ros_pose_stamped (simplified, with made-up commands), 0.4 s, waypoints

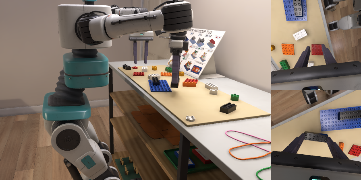R 408 -194 944, 0 -1 -100, 51 86 -1, 88. L 362 158 956, 0 -1 -100, -99 15 0, 46. Base. Camera -69 -1141 1204, 28 91 -29, 96 -29 1
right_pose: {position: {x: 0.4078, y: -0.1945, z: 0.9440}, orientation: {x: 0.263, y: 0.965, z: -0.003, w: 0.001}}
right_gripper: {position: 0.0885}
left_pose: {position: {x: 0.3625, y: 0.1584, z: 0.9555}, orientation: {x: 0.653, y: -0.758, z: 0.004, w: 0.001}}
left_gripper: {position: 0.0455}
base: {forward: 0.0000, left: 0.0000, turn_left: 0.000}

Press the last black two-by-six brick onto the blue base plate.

right_pose: {position: {x: 0.4132, y: -0.0748, z: 0.9422}, orientation: {x: 0.174, y: 0.985, z: 0.002, w: -0.001}}
right_gripper: {position: 0.0777}
left_pose: {position: {x: 0.3491, y: 0.2822, z: 0.9459}, orientation: {x: 0.686, y: -0.728, z: -0.001, w: 0.000}}
